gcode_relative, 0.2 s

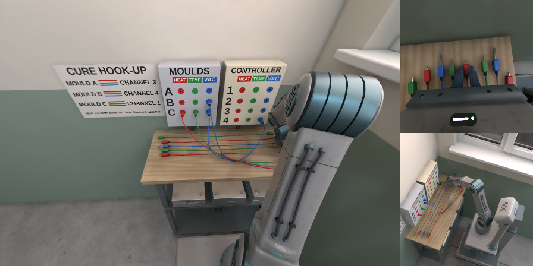R 460 -301 18, -2 -50 -87, -100 1 1, 13. Base. Camera 8 145 539, 76 -4 -65, -6 -100 0

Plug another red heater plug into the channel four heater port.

G91 G1 X-5.6 Y5.9 Z27.6 A0.2 B-0.2 C3.1 S0.0
